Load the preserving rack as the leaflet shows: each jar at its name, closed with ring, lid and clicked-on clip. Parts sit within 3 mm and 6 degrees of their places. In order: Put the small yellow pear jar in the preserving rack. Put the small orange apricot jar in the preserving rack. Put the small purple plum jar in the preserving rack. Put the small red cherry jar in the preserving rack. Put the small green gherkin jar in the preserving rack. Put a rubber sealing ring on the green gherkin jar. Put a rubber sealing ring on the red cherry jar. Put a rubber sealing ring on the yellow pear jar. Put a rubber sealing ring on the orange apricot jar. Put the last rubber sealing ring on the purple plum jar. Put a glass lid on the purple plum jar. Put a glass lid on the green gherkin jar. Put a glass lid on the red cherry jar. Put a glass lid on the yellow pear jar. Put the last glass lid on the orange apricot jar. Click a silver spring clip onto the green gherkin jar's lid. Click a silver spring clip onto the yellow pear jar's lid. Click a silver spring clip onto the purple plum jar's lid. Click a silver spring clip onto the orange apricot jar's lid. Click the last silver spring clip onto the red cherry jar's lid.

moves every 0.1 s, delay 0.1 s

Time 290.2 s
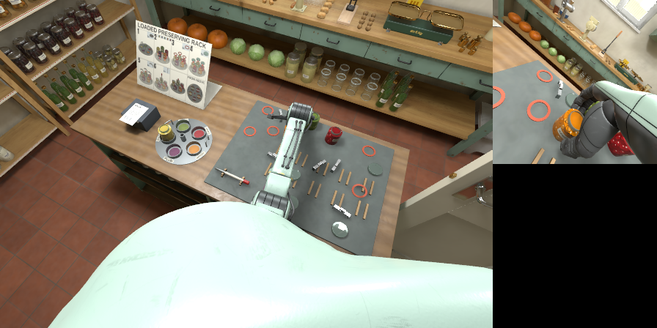C560 R550699411500600499535501594066t519514649i531599650m508599650r487548580e515646300 E483560

hold
Rt500502500i500498500m500498500
Rt500505500i500495500m500495500
Ri500495500m500495500
Rt500505500i500495500m500495500
Rt500504500i500495500m500495500
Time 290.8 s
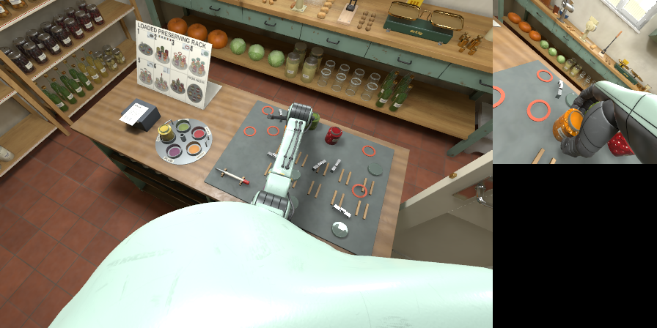C560 R550699411500600500535500594058t520517649i531595650m508595650r486549580e515647300 E483560

Rt500504500i500499500m500499500
Rt500499500i500499500m500499500
Rt500505500i500497500m500497499r500500498
Rt501511498i499494499m500494498r500500496
Rt501515498i499492499m500492498
Rr500500496
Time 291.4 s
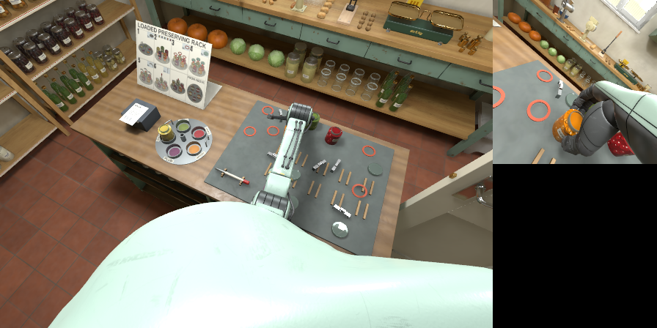C560 R550699411500600500535500594052t520520649i531592650m508592650r486549578e515647300 E483560

Rt501515498i499491499m500491498r500500497
Rr500500497
Rr500501497
Rr500501497
